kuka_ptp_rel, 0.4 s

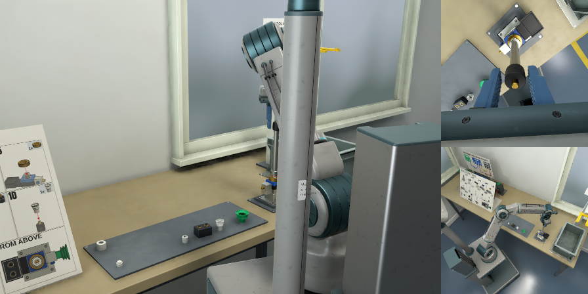R joints -13 38 -47 75 28 78 163, 618 -145 260, 0 0 -100, -28 -96 0, 34. Torso joints 498. Base. Camera -665 463 610, 91 -30 -29, -31 -95 1

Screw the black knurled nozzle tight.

PTP_REL {A1 5.01, A2 -2.54, A3 9.58, A4 -0.16, A5 -6.27, A6 -1.65, A7 -39.15}
